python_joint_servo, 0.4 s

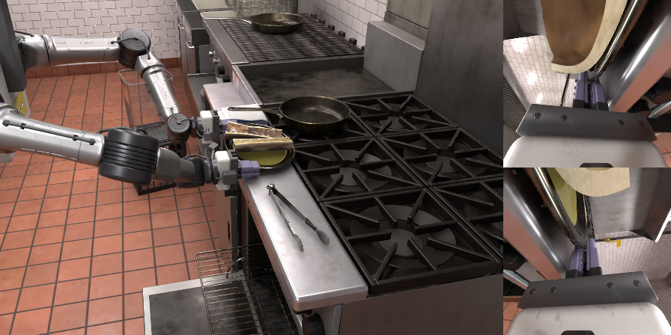R joints 87 31 -124 95 -18 -70 36, 676 -177 995, 100 -1 -5, 5 1 100, 4. L joints 87 21 -124 92 -13 -74 35, 677 97 995, 100 -1 -5, -5 1 -100, 4. Torso joints 370. Base. Camera 411 -1247 1639, 20 84 -50, 97 -23 0
right.servo_j([1.518, 0.548, -2.163, 1.662, -0.320, -1.220, 0.630])
right.gripper.move(0.004)
left.servo_j([1.515, 0.363, -2.160, 1.598, -0.219, -1.298, 0.610])
left.gripper.move(0.004)
torso.move(0.370)
base.move(0.000, 0.000, 0.000)

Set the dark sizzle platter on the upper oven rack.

right.servo_j([1.507, 0.626, -2.162, 1.889, -0.378, -1.392, 0.585])
right.gripper.move(0.000)
left.servo_j([1.526, 0.409, -2.183, 1.824, -0.259, -1.498, 0.593])
left.gripper.move(0.000)
